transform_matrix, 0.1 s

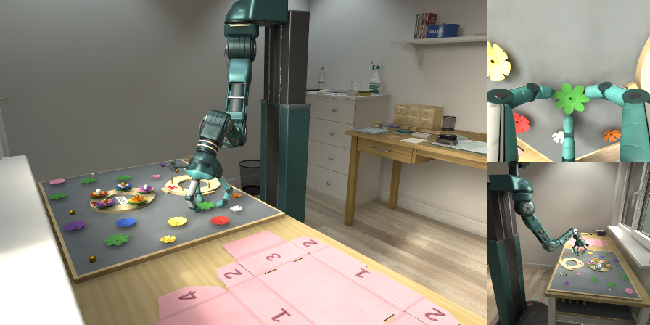R 374 398 19, 0 0 -100, -82 -57 0, 56, tips 0 -36 142, 32 18 142, -32 18 142. Base. Camera 660 1282 416, -40 -87 -28, -91 42 0
matrix: 0.567 -0.823 0.001 0.374 -0.823 -0.567 -0.003 0.398 0.003 0.001 -1.000 0.019; gripper: 0.056; thumb: 0.000 -0.036 0.142; index: 0.032 0.018 0.142; middle: -0.032 0.018 0.142
base: 0.000 0.000 0.000

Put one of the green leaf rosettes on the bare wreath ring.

matrix: 0.568 -0.823 0.002 0.374 -0.823 -0.568 -0.002 0.398 0.002 -0.001 -1.000 0.018; gripper: 0.055; thumb: 0.000 -0.034 0.140; index: 0.029 0.017 0.139; middle: -0.030 0.017 0.139
